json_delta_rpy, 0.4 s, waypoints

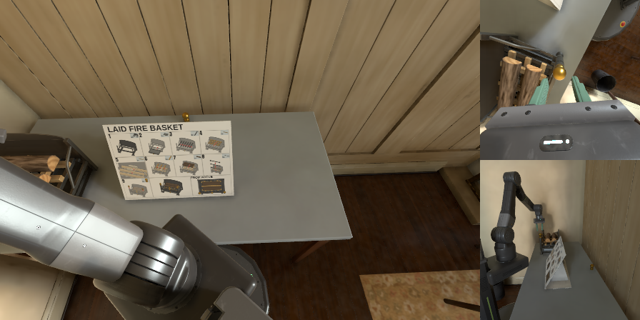R 520 103 291, -1 0 -100, -92 38 0, 45. Base. Camera -125 -55 809, 34 -43 -83, -78 -62 0

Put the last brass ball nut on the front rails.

{"arm": {"position": {"x": 0.4, "y": 0.0, "z": 7.0}, "rotation": {"roll": 0.0, "pitch": 0.0, "yaw": 0.2}}, "base": {"forward": 0.0, "left": 0.2, "turn_left": 0.0}}
